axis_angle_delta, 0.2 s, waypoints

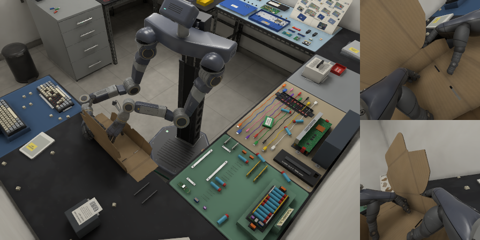R 531 -245 820, 7 90 -43, 93 9 35, 90, tips 15 -6 124, 21 98 126, 4 100 125, -12 100 122, -28 99 105. L 503 -149 796, 3 -1 -100, -98 22 -3, 96, tips 15 8 123, 21 -103 125, 4 -103 125, -13 -104 122, -28 -101 104. Base. Camera 1137 667 2075, -57 -34 -75, -54 84 3

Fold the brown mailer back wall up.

right position: -0.7 0.8 -0.4; rotation: -0.09 0.19 -0.98 9.0; gripper: 9.1; thumb: 0.0 0.0 0.0; index: 0.0 -0.2 0.1; middle: 0.0 0.1 0.0; ring: 0.0 0.0 0.0; little: 0.0 0.1 -0.1
left position: -0.2 0.1 -1.0; rotation: 0.27 0.96 -0.02 1.3; gripper: 8.1; thumb: 0.1 -0.4 0.1; index: 0.0 0.0 0.0; middle: 0.0 0.3 0.1; ring: 0.0 -0.1 0.0; little: 0.0 -0.2 -0.1
base: 0.0 0.0 0.0
